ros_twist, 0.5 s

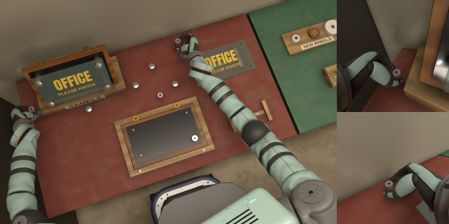R 743 -132 18, 61 50 -62, 64 -77 0, 19, tips 13 17 104, 13 61 105, 5 36 62. L 654 476 21, 38 -32 -87, -64 -77 0, 18, tips 13 -18 104, 13 -60 105, 5 -36 63. Base. Camera 235 101 1163, 21 -9 -97, -32 -95 2

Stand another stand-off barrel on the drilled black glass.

right_twist: {linear: {x: 0.001, y: 0.001, z: -0.007}, angular: {x: 0.00, y: 0.00, z: 0.00}}
right_gripper: {position: 0.007}
right_thumb: {thumb_x: 0.000, thumb_y: 0.015, thumb_z: 0.000}
right_index: {index_x: 0.000, index_y: -0.018, index_z: 0.000}
right_middle: {middle_x: 0.000, middle_y: 0.000, middle_z: 0.000}
left_twist: {linear: {x: 0.000, y: -0.001, z: -0.007}, angular: {x: 0.00, y: 0.00, z: 0.00}}
left_gripper: {position: 0.010}
left_thumb: {thumb_x: 0.000, thumb_y: -0.013, thumb_z: 0.000}
left_index: {index_x: 0.000, index_y: 0.011, index_z: 0.000}
left_middle: {middle_x: 0.000, middle_y: 0.000, middle_z: 0.000}
cmd_vel: {linear: {x: 0.000, y: 0.000}, angular: {z: 0.000}}
